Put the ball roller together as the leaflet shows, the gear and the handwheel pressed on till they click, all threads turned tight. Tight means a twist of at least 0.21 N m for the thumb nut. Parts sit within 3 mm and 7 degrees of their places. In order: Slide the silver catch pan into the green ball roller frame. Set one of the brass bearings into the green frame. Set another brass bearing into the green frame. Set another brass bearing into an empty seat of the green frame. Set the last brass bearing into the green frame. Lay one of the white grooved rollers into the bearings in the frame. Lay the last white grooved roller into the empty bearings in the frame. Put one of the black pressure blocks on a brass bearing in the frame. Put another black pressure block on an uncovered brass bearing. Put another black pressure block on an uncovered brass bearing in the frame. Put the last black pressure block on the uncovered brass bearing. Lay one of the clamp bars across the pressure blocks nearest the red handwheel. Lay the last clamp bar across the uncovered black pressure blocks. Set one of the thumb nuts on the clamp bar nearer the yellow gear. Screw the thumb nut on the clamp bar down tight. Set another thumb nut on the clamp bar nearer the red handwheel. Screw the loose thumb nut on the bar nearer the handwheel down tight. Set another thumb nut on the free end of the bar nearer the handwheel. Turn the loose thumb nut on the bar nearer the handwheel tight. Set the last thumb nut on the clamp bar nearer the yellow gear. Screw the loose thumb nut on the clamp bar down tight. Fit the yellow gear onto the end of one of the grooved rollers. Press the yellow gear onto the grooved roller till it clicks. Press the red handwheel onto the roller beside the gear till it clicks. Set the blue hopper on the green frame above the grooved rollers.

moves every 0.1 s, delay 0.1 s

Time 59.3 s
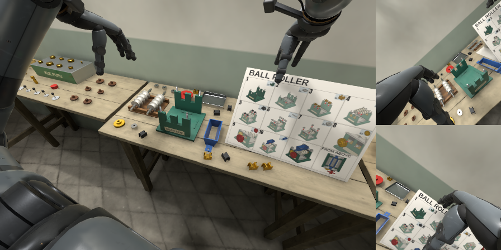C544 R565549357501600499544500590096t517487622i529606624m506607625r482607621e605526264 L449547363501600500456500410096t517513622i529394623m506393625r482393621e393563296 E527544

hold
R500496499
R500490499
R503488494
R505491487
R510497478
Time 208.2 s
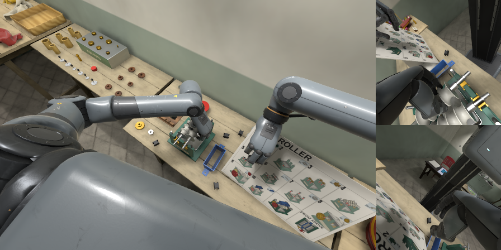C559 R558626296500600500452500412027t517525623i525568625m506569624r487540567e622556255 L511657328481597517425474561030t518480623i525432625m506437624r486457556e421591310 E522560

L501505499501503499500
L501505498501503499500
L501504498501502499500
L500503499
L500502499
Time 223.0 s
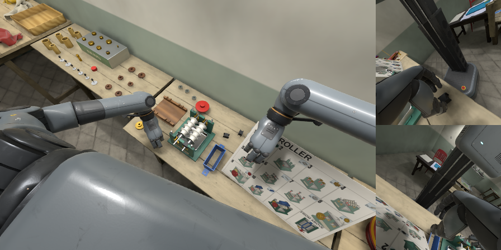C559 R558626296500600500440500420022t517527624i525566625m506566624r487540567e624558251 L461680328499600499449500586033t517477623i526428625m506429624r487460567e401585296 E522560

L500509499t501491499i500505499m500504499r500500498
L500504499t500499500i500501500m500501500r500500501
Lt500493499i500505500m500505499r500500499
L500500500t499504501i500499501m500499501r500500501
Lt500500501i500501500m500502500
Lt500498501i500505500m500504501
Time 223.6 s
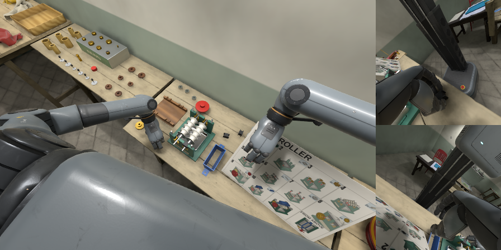C559 R558626296500600500440500420022t517527624i525566625m506566624r487540567e624558251 L461682328499600500449500586026t517474624i526431625m506432624r487460566e402587296 E522560

Lm500505500
Lt500494500m500505500
Lt500494500i500505500m500506500
Lt500499500i500505500
Lt500495498i500502499m500502499
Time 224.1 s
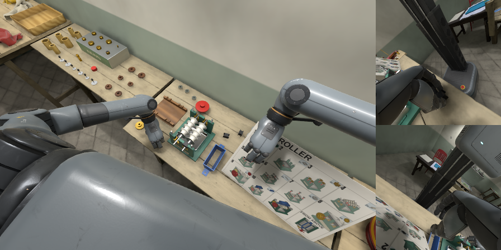C559 R558626296500600500440500420022t517527624i525566625m506566624r487540567e624558251 L461682328499600500449500586016t517471625i525438625m506439626r487460567e402587296 E522560

Lt501486495i500505498m500504497r500500498
Lt502477492i499507497m500507496r500500497
Li499509497m500509496
Li499510496m500510495r500500497
Lr500500497
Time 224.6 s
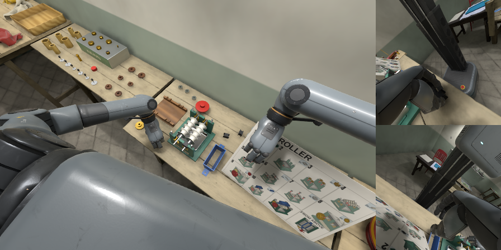C559 R558626296500600500440500420022t517527624i525566625m506566624r487540567e624558251 L461682328499600500449500586014t516468623i525437624m506438624r487460563e402587296 E522560

Lt503480493i499510497
Lm500510496r500500497
hold
L500498500
L500490500500501500500r500499498
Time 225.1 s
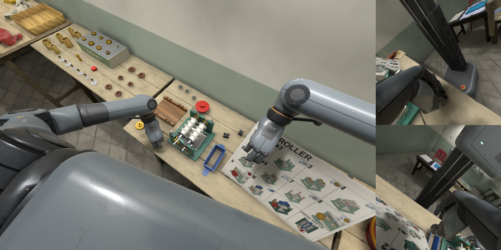C559 R558626296500600500440500420022t517527624i525566625m506566624r487540567e624558251 L461681328499600500449500586014t517468623i525437624m506438624r487460559e402586296 E522560

L500481500500503500500e493487503
L500474500500509500500
L501471500500515500500r500499498
L502470500500517500500
L503470499500517500500
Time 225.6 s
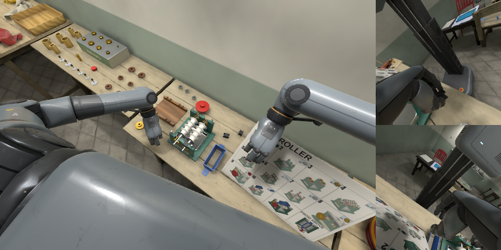C559 R558626296500600500440500420022t517527624i525566625m506566624r487540567e624558251 L461666328500600500470500595014t517468623i525437624m506438624r487458557e400579299 E522560

L505470499500517500500
L506471499499517500500
L508472499499517500500
L511472499500517501500
L514474498500517501500
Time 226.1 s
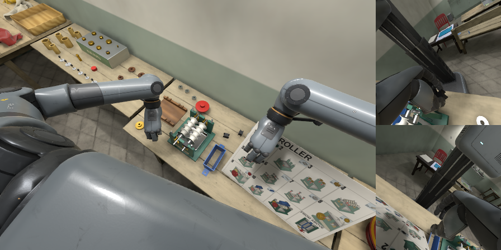C559 R558626296500600500440500420022t517527624i525566625m506566624r487540567e624558251 L466650327500600501502499600014t517468623i525437624m506438624r487458556e401575304 E522560

L517476498499517500500
L521480497499517500500
L525484496500517500500e520500519
L528489496500517500500e524494524
L528493496500517500500e527492525
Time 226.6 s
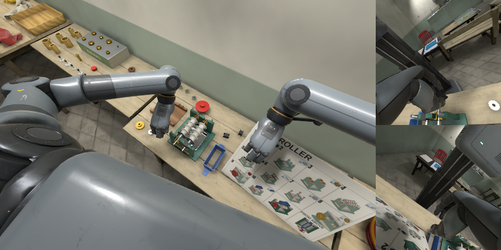C559 R558625296500600500440500420022t517527624i525566625m506566624r487540567e624558251 L479641325500600500535500594014t517468623i525437624m506438624r487458556e411574314 E522560

L527498497500516500500e528494522
L525504497500515500500e528498518
L518511497500514500500e525499514
L512517498500513500500e521499511
L506518499500509500500e514502506
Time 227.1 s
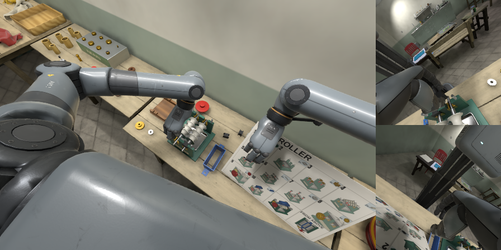C559 R558626296500600500440500420022t517527624i525566625m506566624r487540567e624558251 L489646324500600500557500582014t517468623i525437624m506438624r486458556e425573323 E522560

L502516500500504500500
L500509500
hold
L500500499
hold
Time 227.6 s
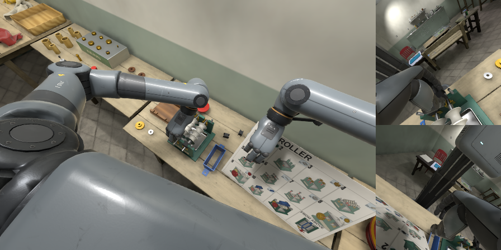C559 R558626296500600500440500420022t517527624i525566625m506566624r487540567e624558251 L489650324500600500560500580014t517468623i525437624m506438624r486458556e427574324 E522560

hold
hold
L500501500500501500500
L501503499499502501500e506499503
L502504499499502502500e509497505
L501504500499501502500e507496504
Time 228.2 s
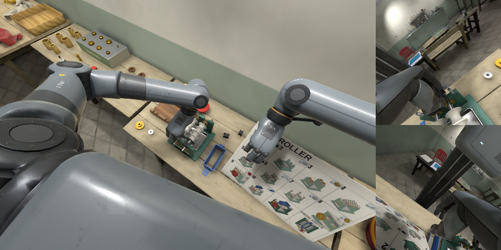C559 R558625296500600500440500420022t517527624i525566625m506566624r487540567e624558251 L490651324498600499562502579014t517468623i525437624m506438624r487458556e429574325 E522560

L500503500e504496503
L500504500e502498502
L500505500
L500505500
L500505500
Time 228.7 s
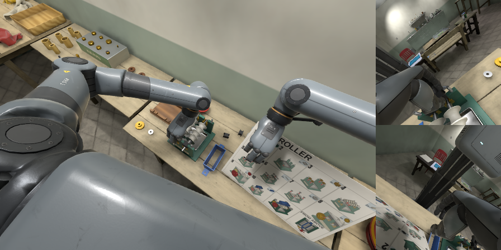C559 R558625296500600500440500420022t517527624i525566625m506566624r487540567e624558251 L490653324497600498562503578014t517468623i525437624m506438624r487458556e430573326 E522560

L500506499
L500507499
L500506500
L500505500
L500505499
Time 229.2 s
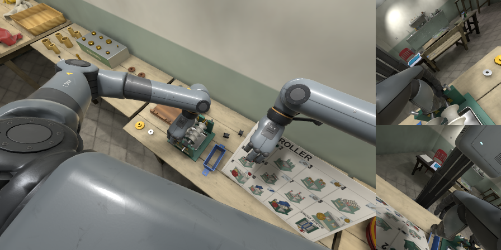C559 R558625296500600500440500420022t517527624i525566625m506566624r487540567e624558251 L490656324498600498562503578014t517467623i525437624m506438624r487458556e431575325 E522560

L500504499
L501503500
hold
hold
Lt502484495m500509497r500499500
L500501500t501493498i500504499m500504499
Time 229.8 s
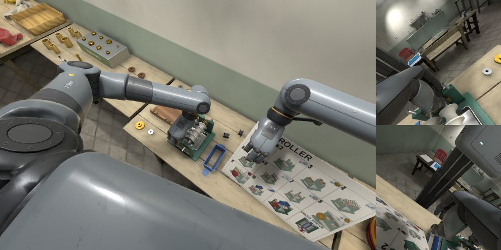C559 R558625296500600500440500420022t517527624i525566625m506566624r487540567e624558251 L490658324498600498562503578016t517469623i525436625m506437625r486458556e431575325 E522560

Lt500501500i500499500m500499500r500501500
Lt500501500r500501500
Lt500501500i500498500m500498500
Lt500501500i500498500m500498500
R500498500 L500499500t500501500
R500491500500502500500 L500489499500498500500
R500483500500505500500e503489496 L499478500500495500500t500501500i500501500r500500502
R499483500501511500500e505486491 L495473501501490499500t500501500i500501500r500501504
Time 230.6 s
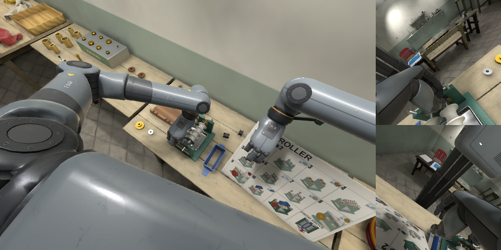C559 R558623296500600500438500422022t517527624i525566625m506566624r487540567e624555250 L490655323498600498560503580020t517470623i525434625m506435625r487458556e429573325 E522560

R497486500501516501500m500501500 L491472502501484499500t500502500r500501505
R494490501501518501500 L485476504500481500500r500501505
R491493502501518501500t500499500i500501500 L479482507500481500500r500501506
R489497503501518501500 L474489509500482499500
R489502503501518501500m500501500 L471495509500482499500r500500503
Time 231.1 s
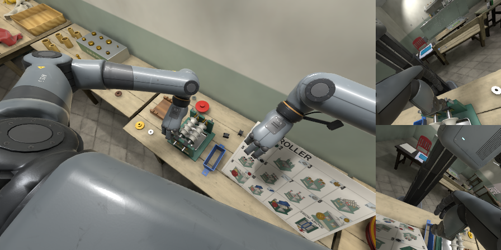C559 R555617297499600502417500444023t517527624i525567625m506567624r487540567e627552243 L482643326499600499533501594021t517472623i525435625m506435625r487460564e415564321 E522560

R489505502501518501500 L471500509500481499500
R489506502502518501500t500499500i500501500 L471503509500481500500r500500501
R490508503502518500500 L472505509500482500500
R491508503502518500500m500501500 L473507509500483500500
R492508504502518501500 L477506508501488500500
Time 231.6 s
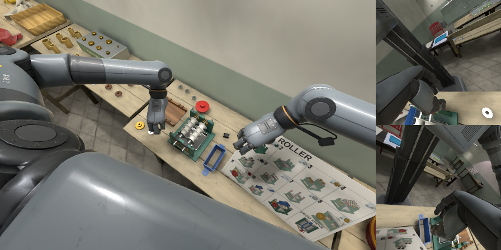C559 R549620298499600505403500476025t516526624i525568625m506568624r487540567e628553238 L466644331500600499498501600021t517472623i525435625m506435625r487460566e403557313 E522560

R493510505502519501500t500499500i500501500e501498493 L482505505501493500500
R494510506502519500500e501500494 L491503503
R496509506502518500500
R497510506502518500500
R497511507502518500500t500499500i500501500m500501500
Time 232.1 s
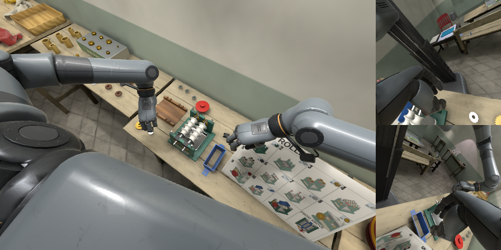C559 R546625301501600508401500511027t516525624i526569625m506569624r487540567e629554235 L460645333500600500488500599021t517472623i525435625m506435625r487460567e401556310 E522560

R497511507501518500500
R497510507502518500500m500501500
R498510508502518499500
R500510508502519499500t501499500m500501500
R500510508502519499500
